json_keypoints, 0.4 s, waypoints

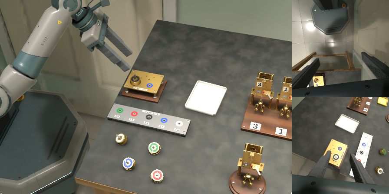R 600 -165 148, 57 8 -82, 16 -99 1, 58. L 352 87 335, 0 0 -100, 0 100 0, 128. Camera 955 -1217 1133, -19 67 -72, 97 22 -6
{"right": {"points": [532.0, -174.6, 245.9, 594.0, -126.4, 147.2, 606.2, -203.0, 148.0]}, "left": {"points": [352.0, 87.0, 455.1, 351.8, 161.2, 335.2, 351.8, 13.2, 334.9]}}

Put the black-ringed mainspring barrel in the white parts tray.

{"right": {"points": [541.9, -160.3, 224.1, 597.7, -111.6, 122.0, 610.6, -188.1, 122.1]}, "left": {"points": [351.7, 87.0, 455.1, 351.6, 161.1, 335.2, 351.6, 13.1, 335.1]}}
